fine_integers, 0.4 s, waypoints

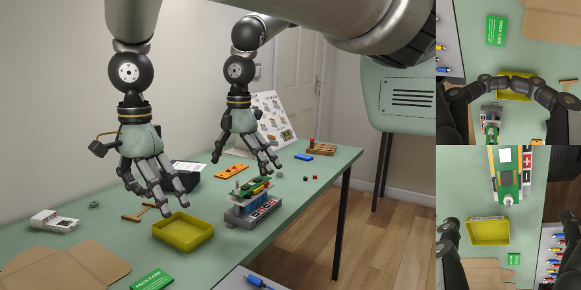R 405 120 170, 1 -1 -100, -100 0 -1, 126, tips 0 -75 145, 23 102 129, 0 74 147, -23 103 129. L 442 398 175, -1 0 -100, 100 0 -1, 0, tips 0 10 128, 23 -91 138, 0 -4 130, -23 -91 138. Base. Camera -1 737 428, 58 -77 -27, -80 -60 -1
40508,12000,17017,-22186,22198,-178,12610,0,-7464,14542,2303,10213,12950,0,7357,14667,-2303,10289,12875,44207,39789,17490,-22139,-22186,94,0,0,1023,12840,2303,-9086,13812,0,-436,13020,-2303,-9086,13816,0,0,0

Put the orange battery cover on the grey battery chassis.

42936,8742,18037,-22184,22195,-169,10882,0,-6296,14488,2303,10222,12940,0,6031,14664,-2303,10313,12844,44216,39785,17487,-22140,-22187,99,0,0,859,12803,2303,-9096,13773,0,-175,12886,-2303,-9118,13761,0,-18,2
